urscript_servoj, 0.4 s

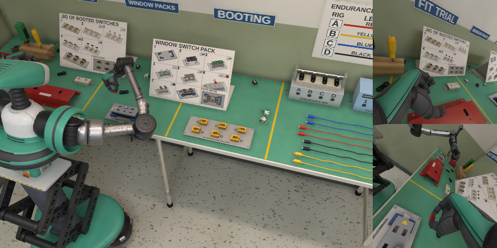R joints 74 56 -46 109 103 -83 -40, 480 -156 107, 1 0 -100, 5 100 0, 2, tips 15 34 124, 16 58 126, 7 45 63, -9 41 57, -21 41 51. L joints 8 51 31 111 101 -74 25, 481 321 142, 0 -83 -56, -100 -1 0, 41, tips 15 -8 124, 15 -85 126, 6 -43 74, -10 -40 66, -21 -39 60. Torso joints 152. Base. Camera -606 -1040 1338, 60 28 -75, 36 -93 -6
servoj([1.2911, 0.9813, -0.8053, 1.8941, 1.8026, -1.4539, -0.6984]) # right
rq_move(249) # right
set_thumb([0.015, 0.034, 0.124]) # right
set_index([0.016, 0.058, 0.126]) # right
set_middle([0.007, 0.045, 0.063]) # right
set_ring([-0.009, 0.041, 0.057]) # right
set_little([-0.021, 0.041, 0.051]) # right
servoj([0.1342, 0.8930, 0.5466, 1.9435, 1.7658, -1.2897, 0.4440]) # left
rq_move(146) # left
set_thumb([0.015, -0.008, 0.124]) # left
set_index([0.015, -0.085, 0.126]) # left
set_middle([0.006, -0.043, 0.074]) # left
set_ring([-0.010, -0.040, 0.066]) # left
set_little([-0.021, -0.039, 0.060]) # left
set_torso([0.152])
set_base([0.000, 0.000, 0.0000])

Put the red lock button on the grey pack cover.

servoj([1.1582, 1.2838, -0.7155, 2.0145, 2.0200, -1.4482, -0.9117]) # right
rq_move(255) # right
set_thumb([0.016, 0.046, 0.120]) # right
set_index([0.018, 0.046, 0.122]) # right
set_middle([0.007, 0.045, 0.062]) # right
set_ring([-0.010, 0.042, 0.056]) # right
set_little([-0.021, 0.040, 0.052]) # right
servoj([0.1347, 0.8941, 0.5465, 1.9435, 1.7655, -1.2898, 0.4448]) # left
set_index([0.014, -0.085, 0.126]) # left
set_ring([-0.010, -0.040, 0.065]) # left
set_little([-0.021, -0.039, 0.059]) # left
set_base([0.000, 0.000, 0.0001])
